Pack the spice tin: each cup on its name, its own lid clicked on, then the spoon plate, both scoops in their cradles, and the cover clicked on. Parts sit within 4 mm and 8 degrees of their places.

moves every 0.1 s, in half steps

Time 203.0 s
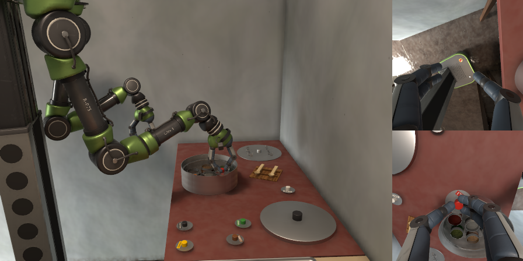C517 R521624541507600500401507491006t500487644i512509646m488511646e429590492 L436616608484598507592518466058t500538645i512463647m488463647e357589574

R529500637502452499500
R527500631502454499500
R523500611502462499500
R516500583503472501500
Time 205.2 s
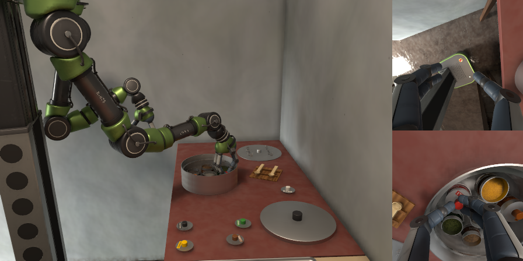C517 R527642567501600499407501463006t500487644i512509646m488511646e442583506 L436616608484598507592518466058t500538645i512463647m488463647e357589574

hold
Rt500511496i500489495m500489496
R499510498
R499504498
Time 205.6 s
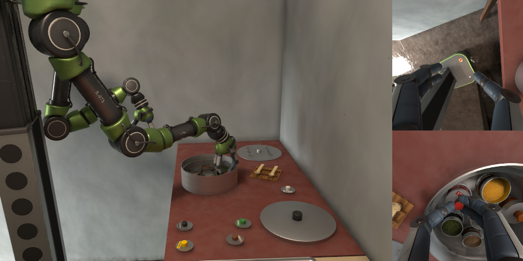C517 R527642567502600500407501463006t500487644i512509646m488511646e443582507 L436616608484598507592518466058t500538645i512463647m488463647e357589574

R499498498
R498492497
R496490497
hold
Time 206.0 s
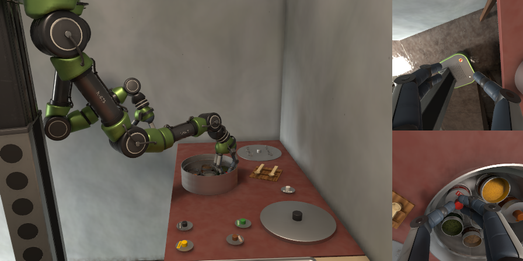C517 R527642567501600499407501463007t500487644i512509646m488511646e443583506 L437616608484598507592518466058t500538645i512463647m488463647e357589574

hold
hold
hold
R500498500
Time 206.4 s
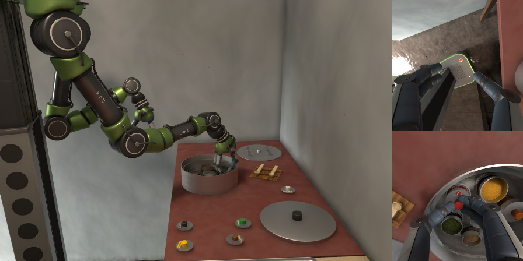C517 R527641567501600499407501463007t500487644i512509646m488511646e442583506 L436616608484598507592518466058t500538645i512463647m488463647e357589574

hold
hold
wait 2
R499502498t500506498i500495498m500494498
R499508498t500499500i500499500m500499500
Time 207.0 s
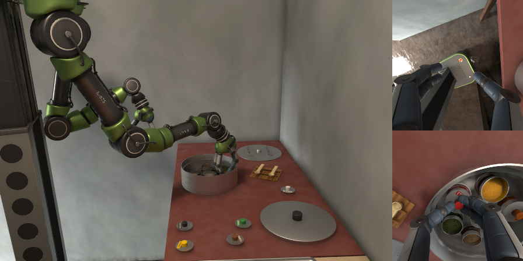C517 R527641567501600499407501463007t500487645i512509646m488511646e442583506 L436616608484598507592518466058t500538645i512463647m488463647e357589574

Rt500499500i500501500m500501500
Rt500498500i500503500m500503500
Rt500497500i500504500m500504500
hold
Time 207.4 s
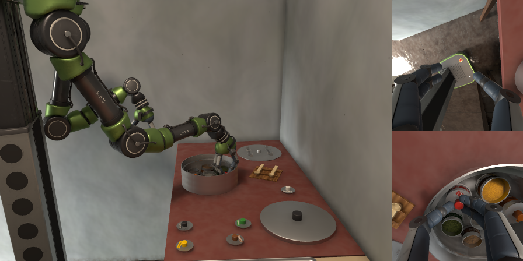C517 R527642567501600500407501463012t500484645i512512646m488513646e443583506 L436616608484598507592518466058t500538645i512463647m488463647e357589574

Ri500502500m500503500
hold
R499494498t500497500i500501500
R499482498m500502500
R499458494t500492501i500509500m500507501
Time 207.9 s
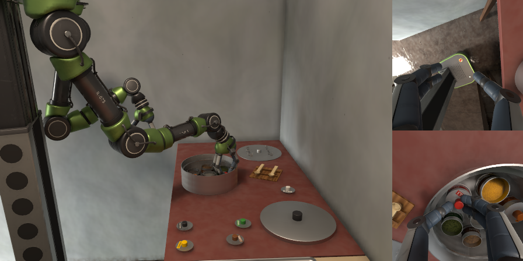C517 R527641567501600500407501463016t500482644i512514646m488516646e442583506 L436616608484598507592518466058t500538645i512463647m488463647e357589574

R500430484500502500500i500508501m500505501
R502416458501508497500t500497500i500506500
R505424424501514497500t500500501i500502500
R508446390501520497500t500501500m500501500
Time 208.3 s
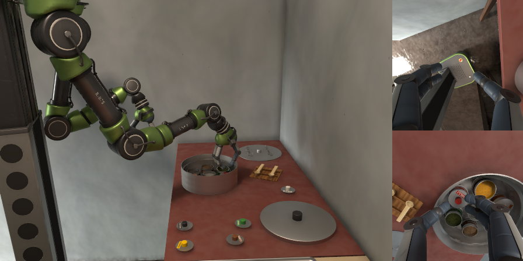C517 R527630562503600500406502466027t500477645i512521646m488521647e441584504 L436616608484598507592518466058t500538645i512463647m488463647e357589574

R510472371502524499500
R513488362501526497500
R513496360501528497500
R513498360499530498500
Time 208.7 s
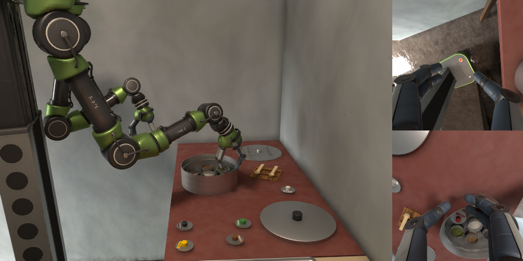C517 R530626540504600501402504479027t500478645i512521646m488521647e436588495 L436616608484598507592518466058t500538645i512463647m488463647e357589574

R511500359499530498500
R511500359499532498500
R511500359501532497500
R512504361500532496500
